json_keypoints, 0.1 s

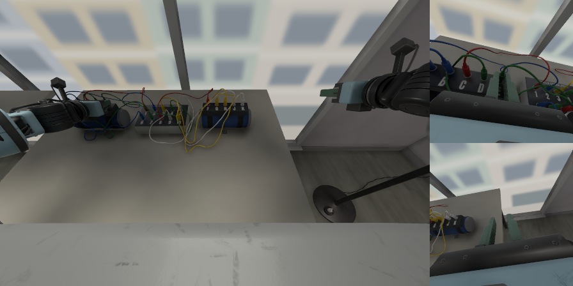R 562 -351 1043, 81 7 -58, 8 -100 0, 25. L 656 443 933, 89 0 -46, 0 -100 0, 12. Base. Head 0 54. Camera 183 -1 1305, 59 0 -81, 0 -100 0
{"right": {"points": [464.6, -359.3, 1112.7, 560.1, -329.2, 1042.8, 563.8, -373.6, 1042.9]}, "left": {"points": [549.5, 443.6, 988.1, 656.3, 427.3, 933.4, 656.4, 458.8, 933.4]}, "base": [0.0, 0.0, 0.000], "head": [-0.001, 0.944]}

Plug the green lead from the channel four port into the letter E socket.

{"right": {"points": [467.0, -358.2, 1112.6, 562.4, -328.2, 1042.6, 566.0, -372.6, 1042.7]}, "left": {"points": [551.5, 443.8, 988.8, 656.5, 433.0, 930.8, 656.6, 453.0, 930.7]}, "base": [0.1, 0.2, 0.000]}
